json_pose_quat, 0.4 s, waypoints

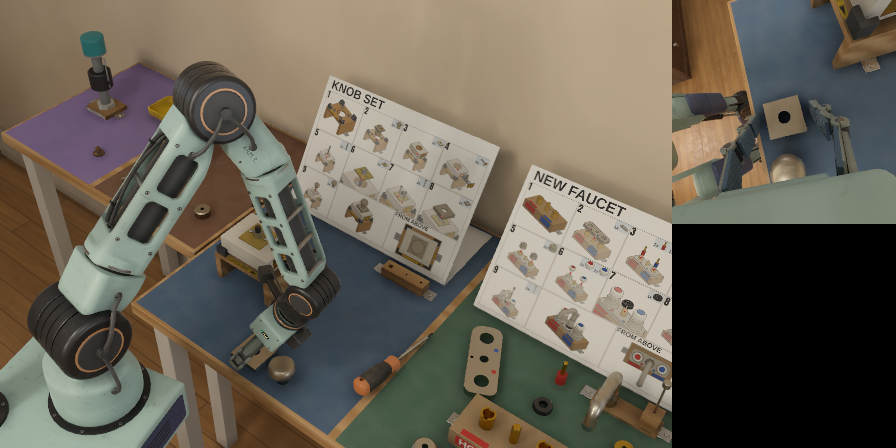R 320 -93 827, 12 49 -87, 97 -26 -1, 84. Base. Camera -475 -615 1963, 68 31 -66, 42 -91 1
{"arm": {"position": [0.320, -0.093, 0.827], "rotation": [0.160, -0.766, -0.588, -0.204], "gripper": 0.084}, "base": [0.000, 0.000, 0.000]}

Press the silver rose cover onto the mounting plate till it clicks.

{"arm": {"gripper": 0.031}}
